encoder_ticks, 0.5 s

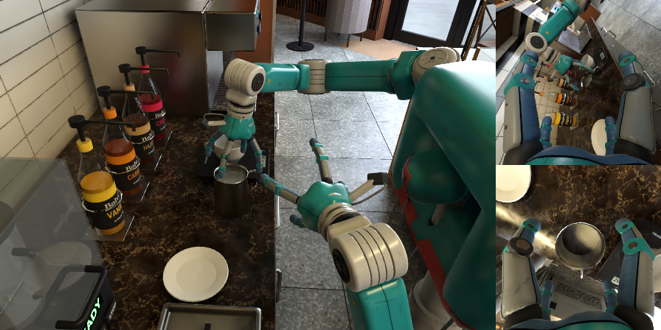R joints 58 48 -42 101 -108 99 -17, 493 -221 154, 14 10 -99, -30 -95 -13, 125, tips 0 -70 123, 69 0 124, 0 69 123, -69 0 123. L joints 24 10 -16 138 59 -78 66, 344 9 278, 27 -93 -24, -95 -21 -24, 126, tips 0 73 123, 73 0 123, 0 -73 123, -73 0 123. Torso joints 637. Camera 414 496 673, 5 -80 -59, -100 -6 0
2707,2592,1574,3197,823,3176,1853,125,0,-70,123,69,0,124,0,69,123,-69,0,123,2319,2164,1871,3623,2720,1157,2799,126,0,73,123,73,0,123,0,-73,123,-73,0,123,637

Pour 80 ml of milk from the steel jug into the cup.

2679,2576,1547,3165,784,3129,1829,112,0,-64,123,62,0,124,0,61,123,-61,0,123,2319,2164,1871,3623,2719,1157,2800,126,0,73,123,73,0,123,0,-73,123,-73,0,123,637
